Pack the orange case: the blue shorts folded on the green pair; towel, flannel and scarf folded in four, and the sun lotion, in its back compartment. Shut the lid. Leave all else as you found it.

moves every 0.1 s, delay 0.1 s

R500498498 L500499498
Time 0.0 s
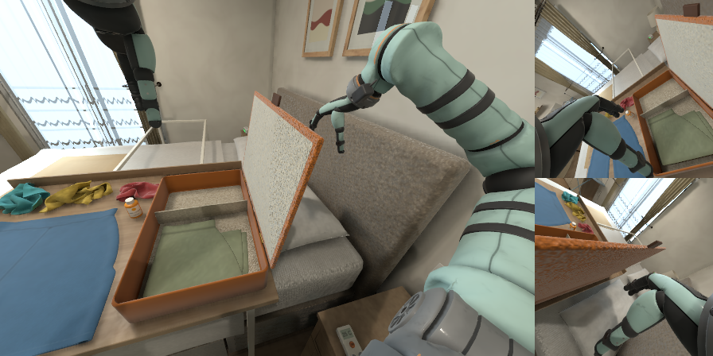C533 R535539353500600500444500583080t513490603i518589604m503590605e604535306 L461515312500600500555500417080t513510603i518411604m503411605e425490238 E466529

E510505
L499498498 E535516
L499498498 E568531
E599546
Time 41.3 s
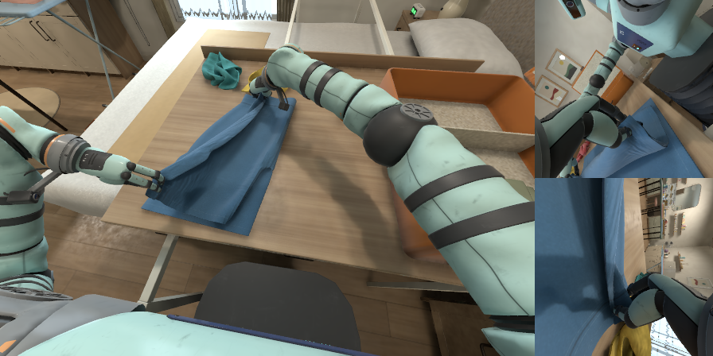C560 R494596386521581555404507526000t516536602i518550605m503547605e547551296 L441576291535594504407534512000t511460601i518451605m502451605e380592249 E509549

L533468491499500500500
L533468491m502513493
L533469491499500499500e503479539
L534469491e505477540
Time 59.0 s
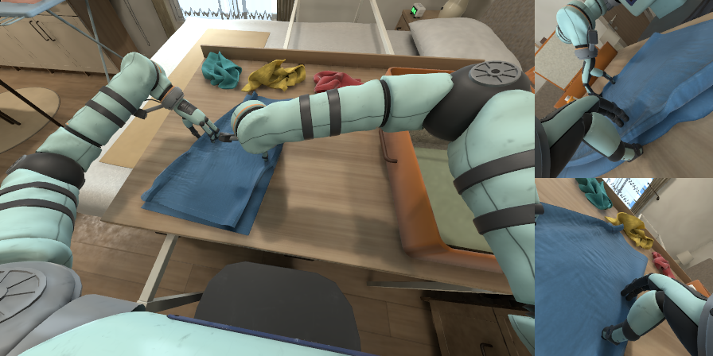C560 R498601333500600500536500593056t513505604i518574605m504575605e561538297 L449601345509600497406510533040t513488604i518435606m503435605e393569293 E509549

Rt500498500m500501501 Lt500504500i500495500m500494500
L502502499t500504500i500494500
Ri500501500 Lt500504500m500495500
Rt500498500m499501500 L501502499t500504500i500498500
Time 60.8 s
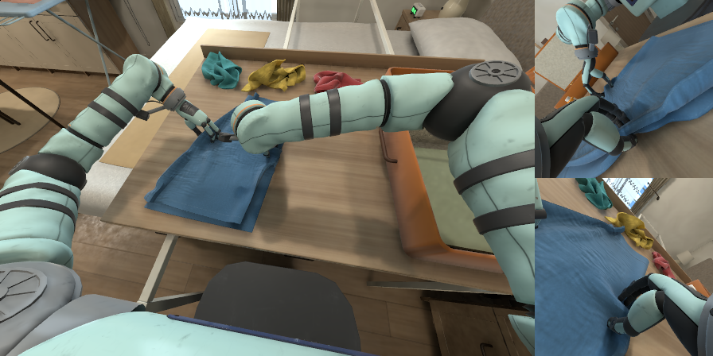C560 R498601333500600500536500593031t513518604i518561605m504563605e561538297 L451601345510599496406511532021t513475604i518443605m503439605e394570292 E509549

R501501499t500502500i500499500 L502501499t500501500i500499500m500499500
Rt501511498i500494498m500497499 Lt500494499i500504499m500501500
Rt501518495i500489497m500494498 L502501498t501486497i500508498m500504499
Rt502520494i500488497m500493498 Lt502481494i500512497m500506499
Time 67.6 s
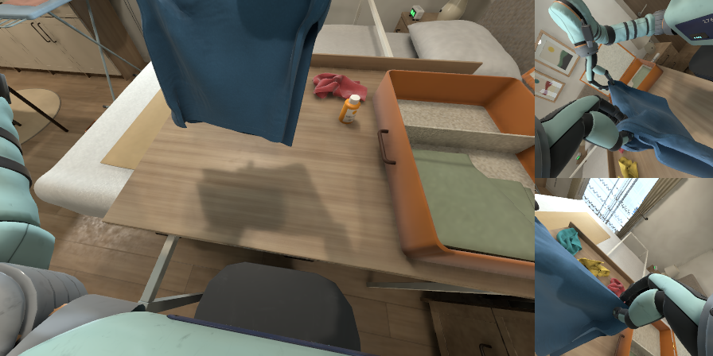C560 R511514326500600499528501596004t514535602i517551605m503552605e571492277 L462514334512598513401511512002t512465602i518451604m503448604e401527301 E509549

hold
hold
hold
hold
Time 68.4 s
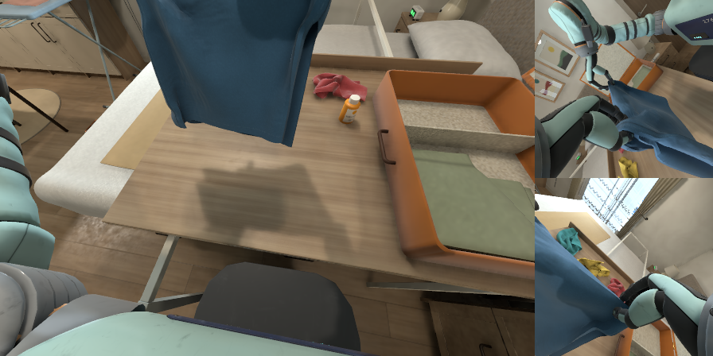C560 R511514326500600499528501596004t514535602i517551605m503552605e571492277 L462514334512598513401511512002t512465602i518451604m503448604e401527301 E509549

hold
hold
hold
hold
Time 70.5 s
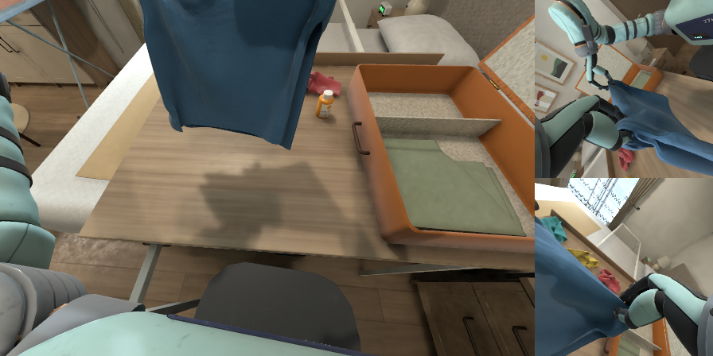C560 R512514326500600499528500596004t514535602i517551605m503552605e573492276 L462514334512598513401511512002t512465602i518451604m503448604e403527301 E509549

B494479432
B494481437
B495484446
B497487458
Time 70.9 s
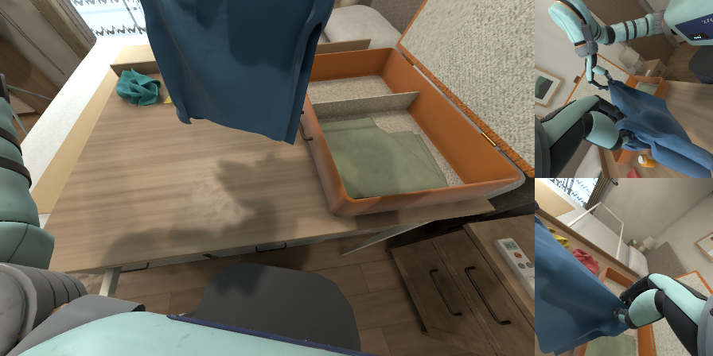C560 R511514326500600499528501596004t514535602i517551605m503552605e570491277 L462514334512598513401510512002t512465602i518451604m503448604e400527301 E509549

B498491473
B499496488
hold
hold
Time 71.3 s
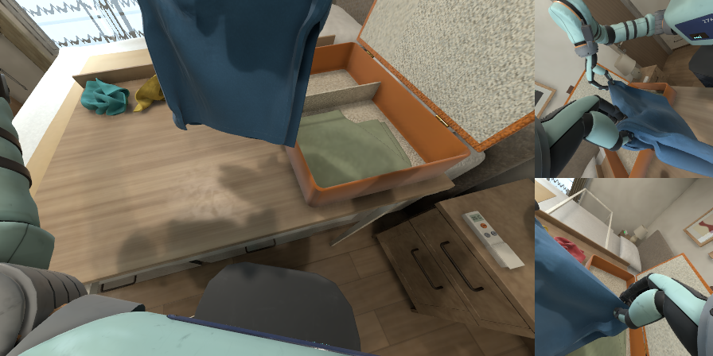C560 R511514326500600499528501596004t513535602i517551605m503552605e570492277 L462514334512599513401510512002t512465602i518451604m503448604e400527301 E509549

hold
hold
hold
R503498498 L503498498
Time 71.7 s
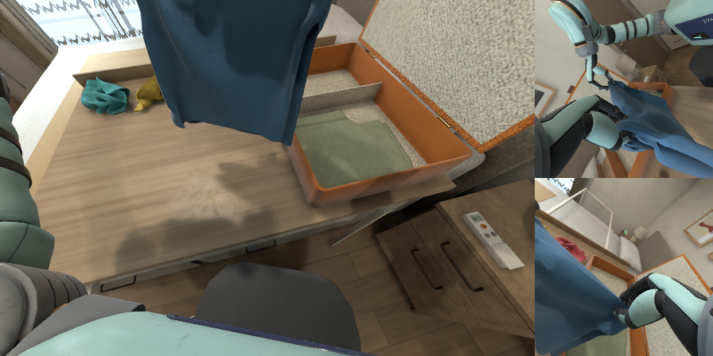C560 R511514326500600499528501596004t513535602i517551605m503552605e572492277 L462514334512598513401511512002t512465602i518451604m503448604e402527301 E509549

hold
hold
hold
hold
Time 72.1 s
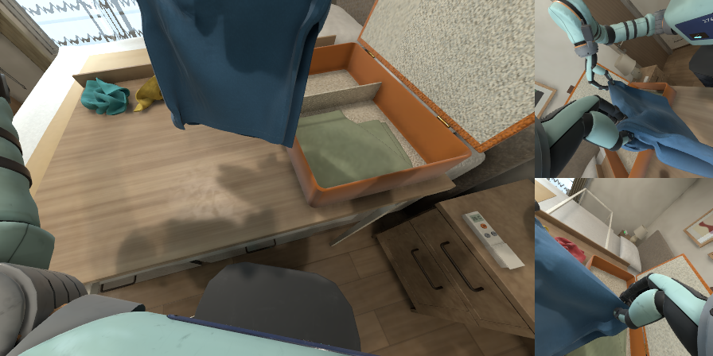C560 R511514326500600499528501596004t513535602i517551605m503552605e571492277 L462514334512598513401510512002t512465602i518451604m503448604e401527301 E509549

hold
hold
hold
hold
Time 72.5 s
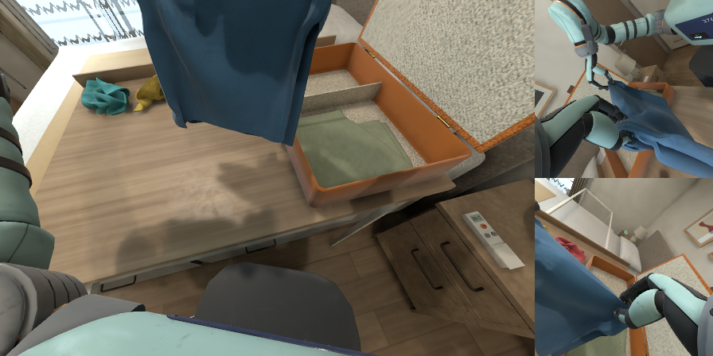C560 R511514326500600499528501596004t513535602i517551605m503552605e571492277 L462514334512598513401510512002t512465602i518451604m503448604e401527301 E509549

hold
hold
hold
hold
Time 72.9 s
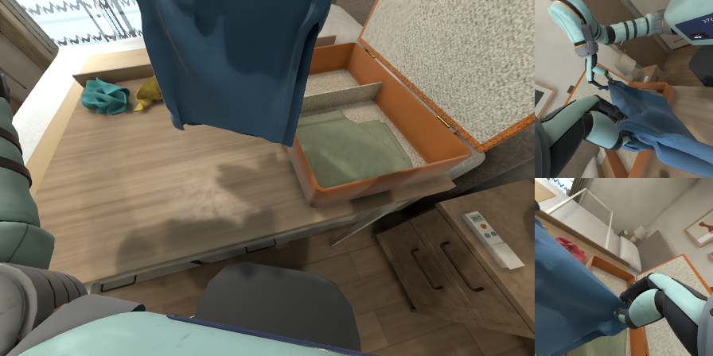C560 R511514326500600499528501596004t513535602i517551605m503552605e571492277 L462514334512598513401510512002t512465602i518451604m503448604e401527301 E509549

hold
hold
hold
hold
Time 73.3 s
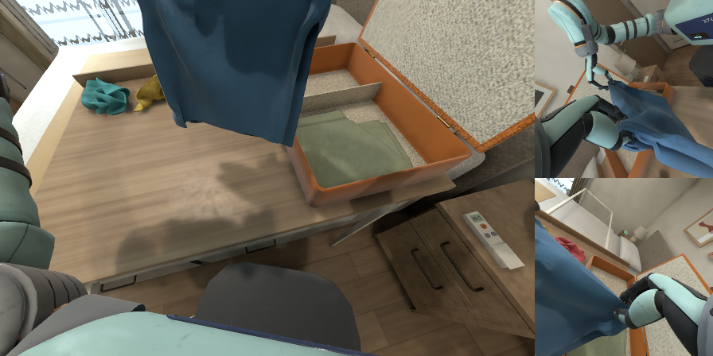C560 R511514326500600499528501596004t513535602i517551605m503552605e571492277 L462514334512598513401510512002t512465602i518451604m503448604e401527301 E509549

hold
hold
hold
hold
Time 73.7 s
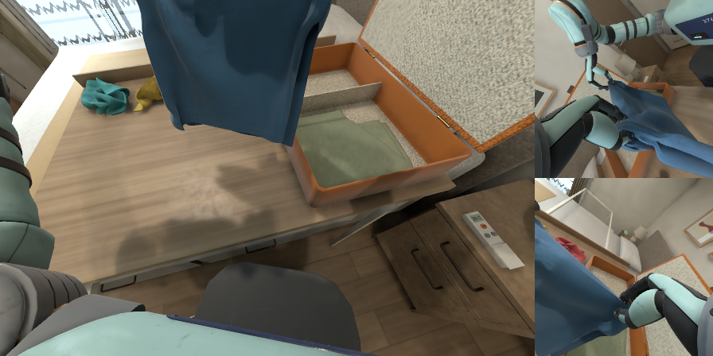C560 R511514326500600499528501596004t513535602i517551605m503552605e571492277 L462514334512598513401510512002t512465602i518451604m503448604e401527301 E509549

hold
hold
hold
hold
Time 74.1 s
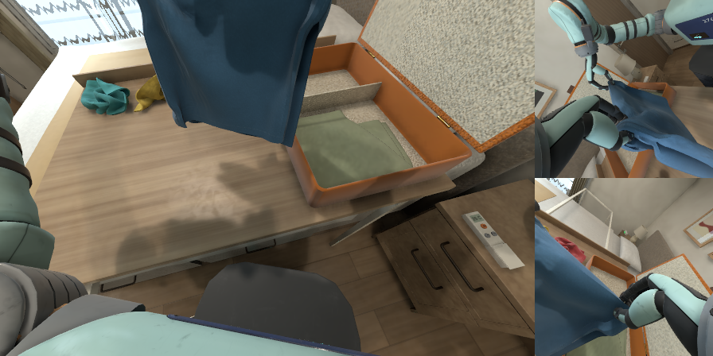C560 R511514326500600499528501596004t513535602i517551605m503552605e571492277 L462514334512598513401510512002t512465602i518451604m503448604e401527301 E509549

hold
hold
hold
hold
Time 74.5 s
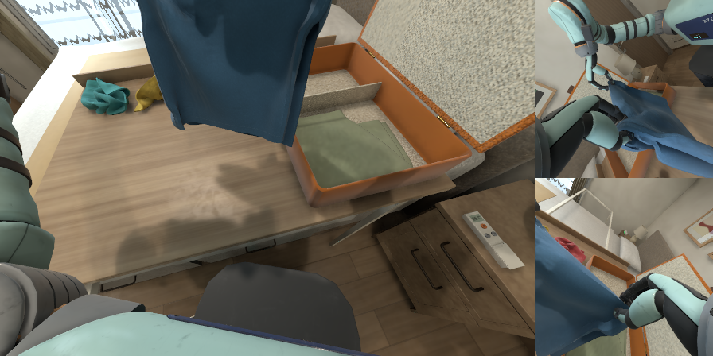C560 R511514326500600499528501596004t513535602i517551605m503552605e571492277 L462514334512598513401510512002t512465602i518451604m503448604e401527301 E509549

hold
hold
hold
hold
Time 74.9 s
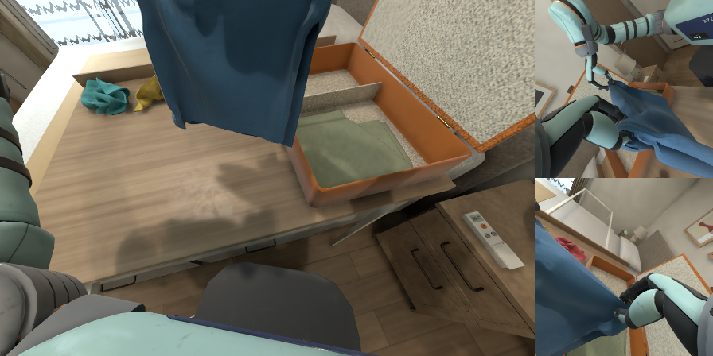C560 R511514326500600499528501596004t513535602i517551605m503552605e571492277 L462514334512598513401510512002t512465602i518451604m503448604e401527301 E509549

hold
hold
hold
hold
hold
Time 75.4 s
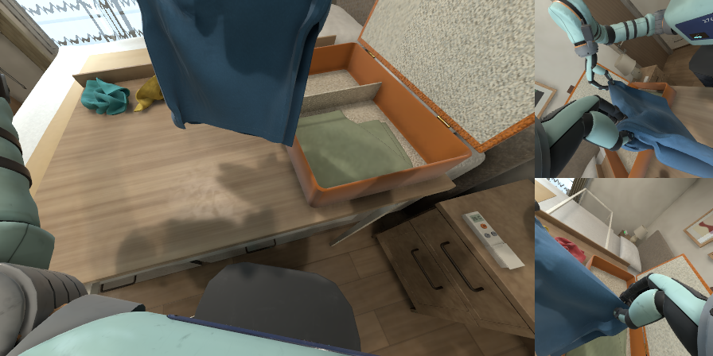C560 R511514326500600499528501596004t513535602i517551605m503552605e571492277 L462514334512598513401510512002t512465602i518451604m503448604e401527301 E509549

hold
hold
hold
hold
hold
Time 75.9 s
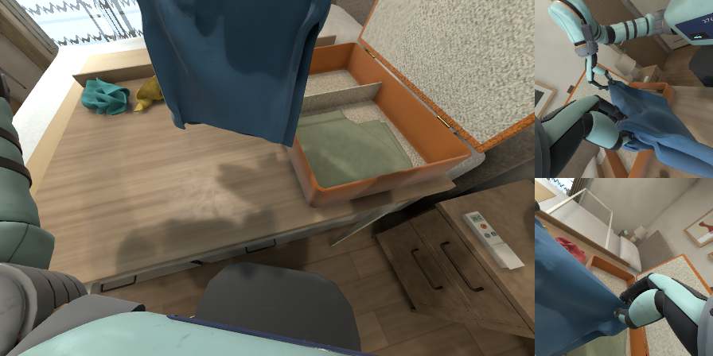C560 R511514326500600499528501596004t513535602i517551605m503552605e571492277 L462514334512598513401510512002t512465602i518451604m503448604e401527301 E509549

hold
hold
R509499502501499499500 L508498499501499500500
R518499506501497499500 L517499500501497499500
R527499510502495499500 L527499501501496498500
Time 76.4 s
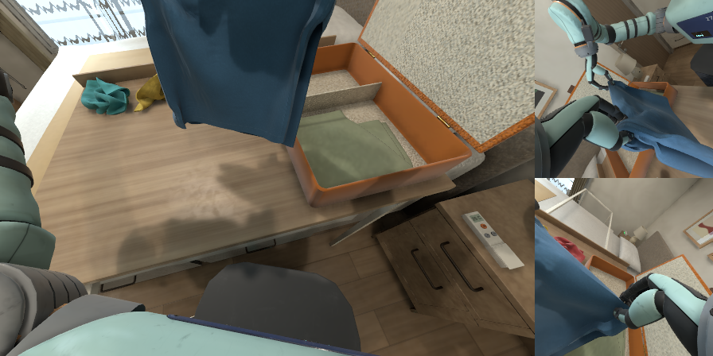C560 R514514328501600500526499597004t513535602i517551605m503552605e574493277 L465514335512598514401511510002t512465602i518451604m503449604e403528302 E509549

R534500514502494498500 L533499502502495498500
R535500515502494498500 L535499503502494498500
R534499515502494498500 L534499504502494498500
R533499515503494497500 L533500504502494498500
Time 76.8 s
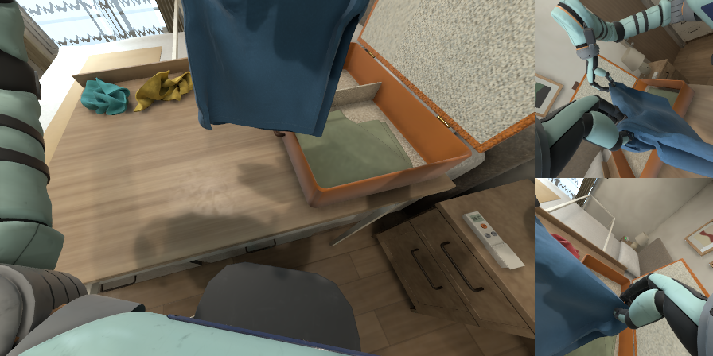C560 R527515334503600503518497598004t513535602i517551605m503552605e582498278 L477514336513598516401513503002t512465602i518451604m503449604e408529305 E509549

R532500516503494497500e519523505 L533500504503494498500
R532500516503494497500 L533499505503494498500e525505510
R533500516502495498500 L534500506502494497500
R534501517502495498500 L534500506502494497500
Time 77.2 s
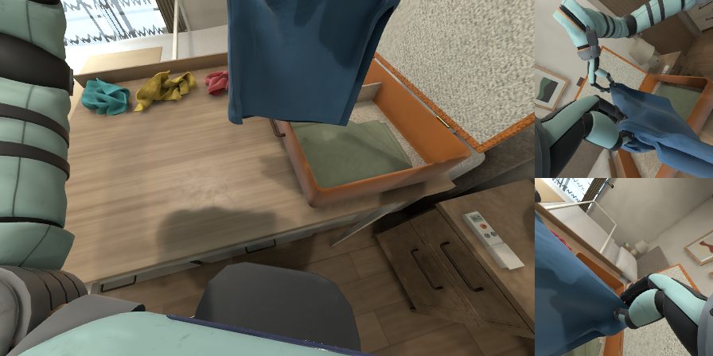C560 R543515343507600507508492599004t513535602i517551605m503552605e593509279 L493515340515597521402516494002t512465602i518451604m503449604e420530310 E509549

R533500517503496498500 L534499507503495498500
R532499516503496498500 L533499508504496498500
R532499515503496498500 L533499508504496498500
R532500516503497498500 L533499509504496498500
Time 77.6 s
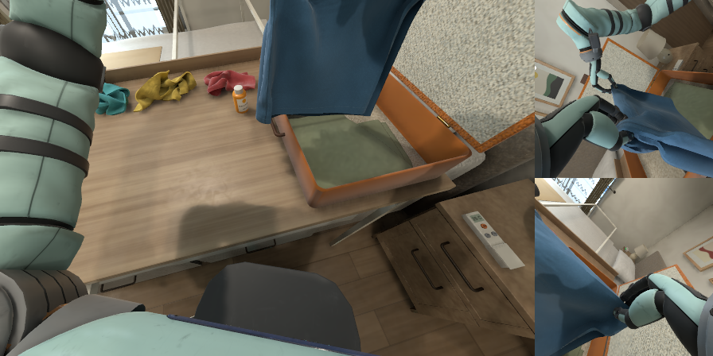C560 R556516350508599511501489599004t514535602i517551605m503552605e597514279 L506516344515595526402519488002t512465602i518451604m503449604e428529312 E509549

R532500517503497498500 L532500511503496498500
R531500518503496498500 L532500512503495498500
R529500519503496497500 L531501513504495498500
R527502521503496497500m501495498 L528502514505495498500
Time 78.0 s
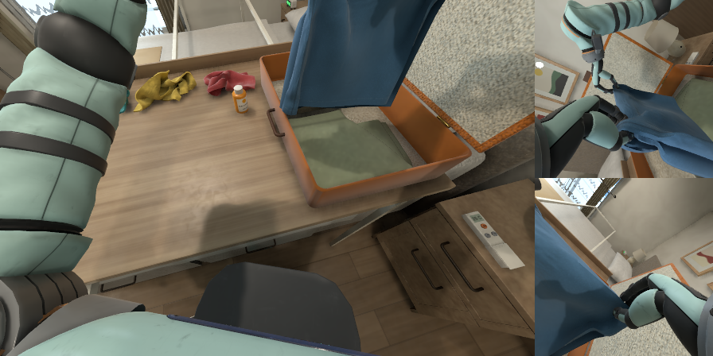C560 R571517360511598516495485599004t514535602i517551605m503551605e600520279 L522517350515594531404522482002t512465602i518451604m503448604e443528313 E509549

R523504524504496497500 L525504515505495498500
R517509526505497497500 L519509519505495499500
R511515527505498498500 L513515523505496499500i499511496
R505520527505498498500 L507520525505497499500
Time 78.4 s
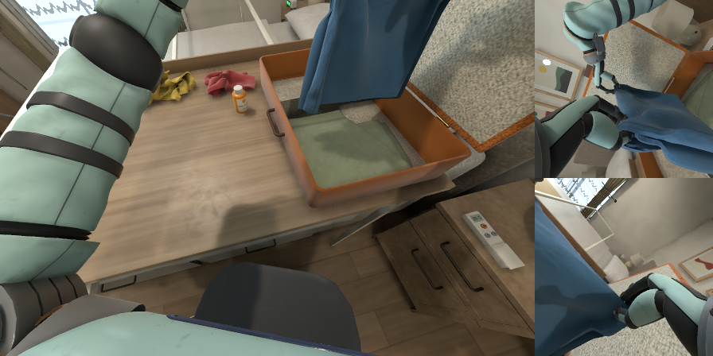C560 R580522372513597521489480597003t514535602i517551605m504551605e597524282 L531521360514591538406524477002t512465602i518451604m503448604e451530313 E509549

R501522526505499498500 L501523526505497500500
R497523525505499499500 L496524525504498500500t503485494
R494522523504500500500 L494523523503499500500
R494518517503500500500 L494518518503499500500
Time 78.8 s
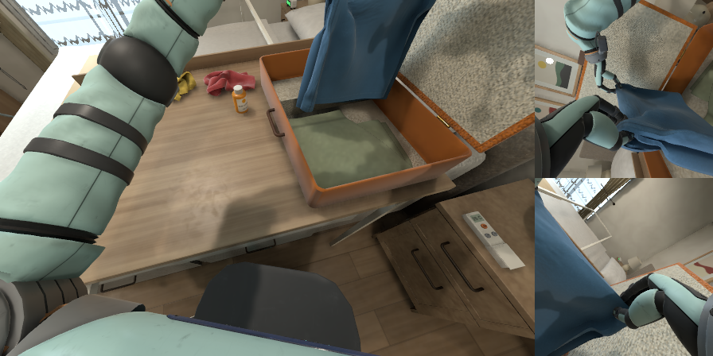C560 R580531383514595527487475596003t514535602i517551605m504551605e595529285 L532531370513589543406525476002t512465603i517452605m503448604e452535313 E509549

R495512510 L495512512i499512495m500505498
R497505503 L497505504
hold
R499497497501500500500 Lm501505498
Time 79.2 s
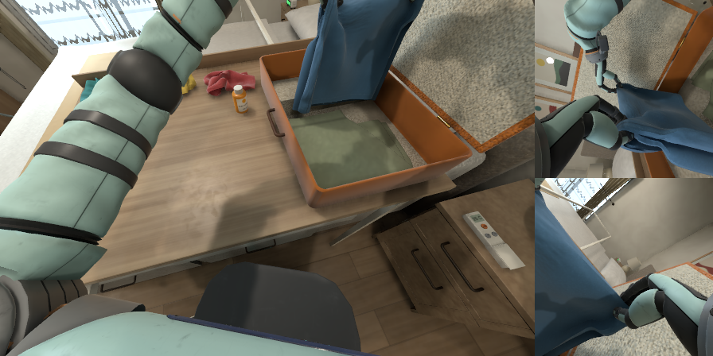C560 R579536387514595529487473595003t514535602i517551605m504551605e592532287 L531536375513589545406526476002t511465603i516451605m503448604e452539313 E509549

L498498498501500500500
hold
hold
hold
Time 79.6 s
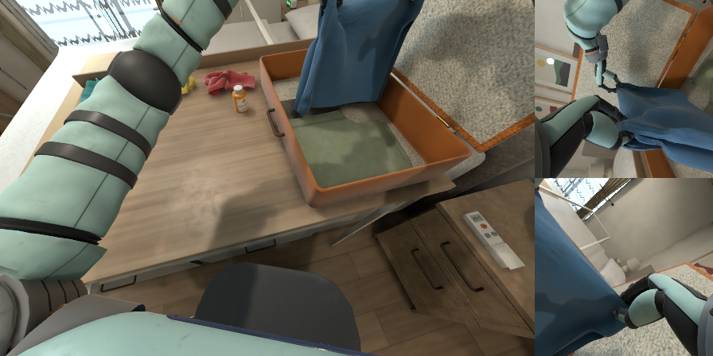C560 R579536388514595529487473595003t514535602i517551605m504551605e592532287 L530536375513588545406526476002t511465603i516451605m504448604e452539313 E509549

hold
hold
R499498498
hold
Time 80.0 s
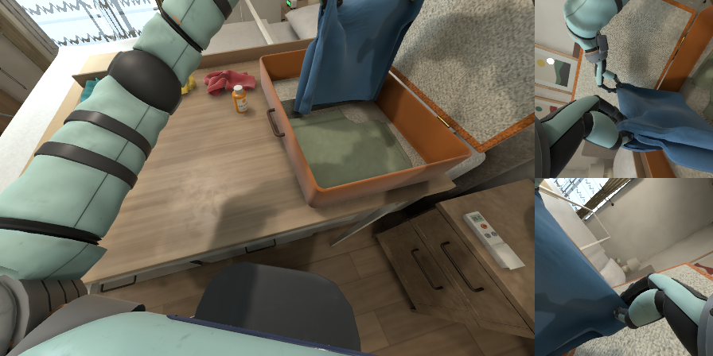C560 R579536387514595529487472595003t514535602i517551605m504551605e592532287 L530536375513588545406526476002t511465603i516451605m504448604e452539313 E509549

hold
hold
hold
hold
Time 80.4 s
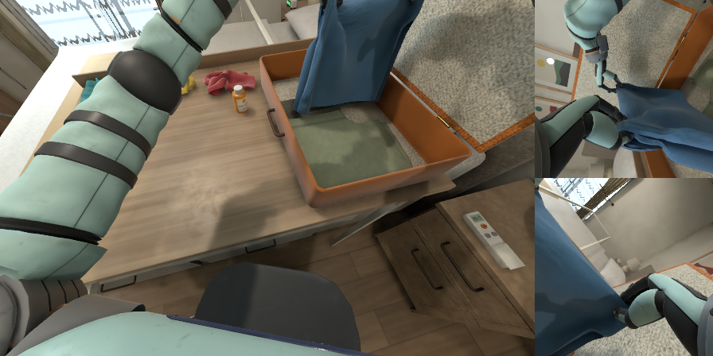C560 R579536388514595529487473595003t514535602i517551605m504551605e592532288 L530536375513588545406526476002t511465603i516451605m504448604e452539313 E509549

hold
hold
hold
hold
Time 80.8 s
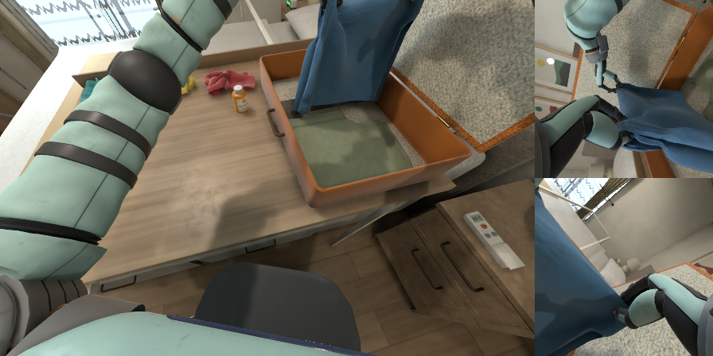C560 R579536388514595529487473595003t514535602i517551605m504551605e592532288 L530536375513588545406526476002t511465603i516451605m504448604e452539313 E509549

hold
hold
hold
hold
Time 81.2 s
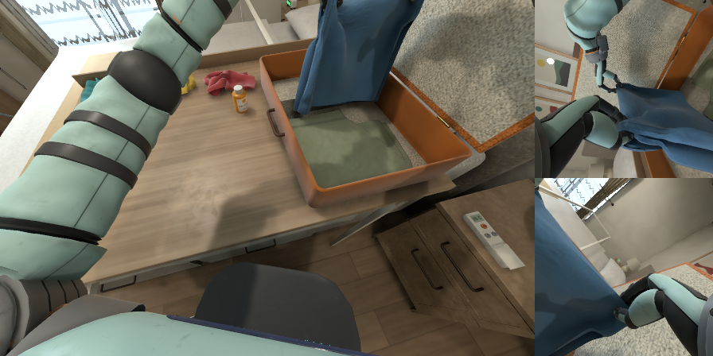C560 R579536388514595529487473595003t514535602i517551605m504551605e592532287 L530536375513588545406526476002t511465603i516451605m504448604e452539313 E509549

hold
hold
hold
hold
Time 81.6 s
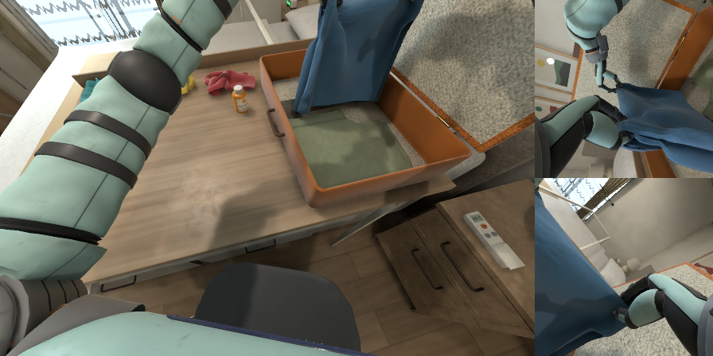C560 R579536388514595529487473595003t514535602i517551605m504551605e592532287 L530536375513588545406526476002t511465603i516451605m504448604e452539313 E509549

hold
hold
hold
hold
